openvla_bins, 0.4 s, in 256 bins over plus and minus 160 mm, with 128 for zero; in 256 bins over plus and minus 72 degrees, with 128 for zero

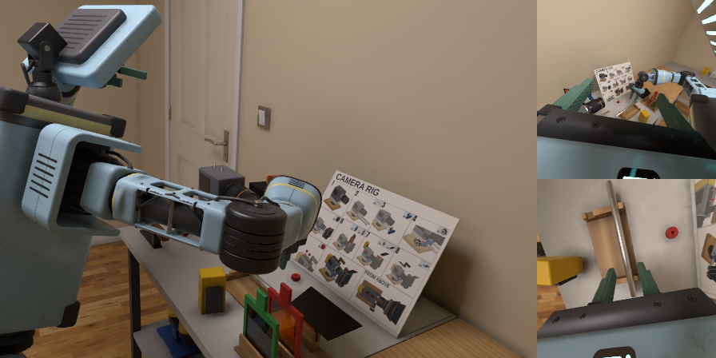R 14 212 1088, -22 83 51, 84 -11 53, 38. L -358 -260 1152, 95 27 -16, -26 35 -90, 110. Base. Camera 1474, 6 -95 -29

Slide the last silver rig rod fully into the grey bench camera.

135 134 112 129 128 127 94 128 128 128 128 128 128 255 128 128 128
